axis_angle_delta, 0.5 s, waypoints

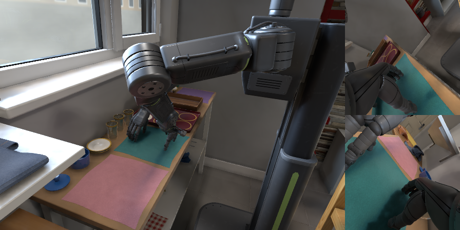R 515 69 21, 17 0 -98, 5 100 1, 69, tips 13 -1 104, 17 80 105, 3 80 105, -10 81 102, -24 82 89. L 366 78 22, 17 0 -98, 5 100 1, 69, tips 13 1 105, 18 -80 106, 3 -80 105, -10 -81 102, -23 -81 89. Base. Camera 125 792 514, 28 -86 -43, -94 -33 5

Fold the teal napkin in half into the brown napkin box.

right position: -0.2 -0.1 0.0; rotation: 0.57 0.76 -0.31 0.3; thumb: 0.0 -0.1 0.0; index: 0.0 0.0 0.0; middle: 0.0 0.0 0.0; ring: 0.0 0.1 0.0; little: 0.0 0.2 -0.1
left position: 0.0 -0.1 0.0; rotation: -0.56 0.20 0.80 0.4; gripper: 6.9; thumb: 0.0 0.0 0.0; index: 0.0 0.0 0.0; middle: 0.0 0.0 0.0; ring: 0.0 -0.1 0.0; little: 0.0 0.0 0.0
base: 0.0 0.0 0.0
